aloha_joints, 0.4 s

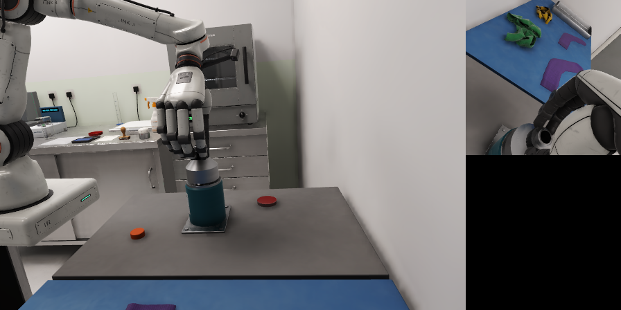R joints -14 16 96 -64 93 85, 610 4 189, 2 2 -100, 5 -100 -2, 32, tips 24 37 177, 31 90 177, 6 91 177, -17 87 173, -39 90 155. Torso joints 507. Base. Camera 823 -668 370, -19 94 -28, 98 18 -8
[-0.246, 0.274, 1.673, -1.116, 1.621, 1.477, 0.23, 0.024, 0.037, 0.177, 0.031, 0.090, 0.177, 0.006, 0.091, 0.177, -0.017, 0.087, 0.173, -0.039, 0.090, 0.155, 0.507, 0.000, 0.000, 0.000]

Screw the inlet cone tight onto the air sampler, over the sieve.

[-0.164, 0.561, 1.261, -1.209, 2.327, 1.668, 0.12, 0.020, 0.062, 0.170, 0.029, 0.080, 0.174, 0.006, 0.086, 0.175, -0.017, 0.087, 0.173, -0.039, 0.090, 0.155, 0.507, 0.000, 0.000, 0.000]
